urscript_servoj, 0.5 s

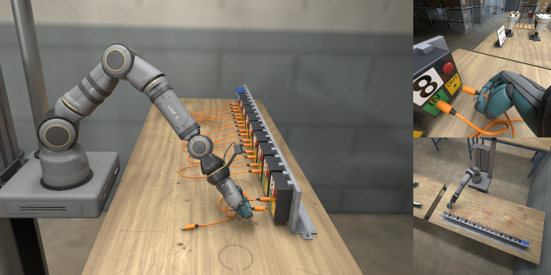R joints -14 39 -33 103 -5 5 104, 593 -158 897, 63 22 -75, 6 -97 -24, 0, tips 15 34 90, 15 48 92, 6 37 55. Torso joints 539. Base. Camera 440 -879 1422, 4 92 -40, 100 -3 3
servoj([-0.2443, 0.6765, -0.5790, 1.8021, -0.0928, 0.0836, 1.8098])
rq_move(255)
set_thumb([0.015, 0.034, 0.090])
set_index([0.015, 0.048, 0.092])
set_middle([0.006, 0.037, 0.055])
set_torso([0.539])
set_base([0.000, 0.000, 0.0000])

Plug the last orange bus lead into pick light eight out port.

servoj([-0.2537, 0.6905, -0.5866, 1.7839, -0.0843, 0.1027, 1.8210])
rq_move(254)
set_thumb([0.015, 0.036, 0.089])
set_index([0.016, 0.045, 0.090])
set_middle([0.006, 0.037, 0.056])
set_base([0.000, 0.000, 0.0001])
